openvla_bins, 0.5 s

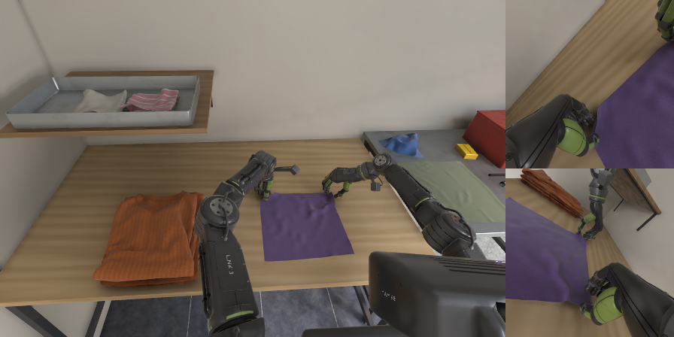R 308 97 1049, -20 71 67, -93 -36 11, 21, tips 15 29 125, 21 65 125, 4 65 125, -13 65 122, -28 67 109. L 52 104 1037, -5 88 48, -10 47 -88, 19, tips 15 -30 124, 21 -64 125, 4 -64 125, -13 -64 122, -28 -66 109. Base. Camera 777, 1 -76 -65

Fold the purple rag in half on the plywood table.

135 117 122 129 146 145 92 128 124 128 128 132 128 128 131 128 128 132 128 128 132 128 124 117 123 135 127 127 92 128 133 128 128 123 128 128 123 128 128 123 128 128 123 128 128 128 128
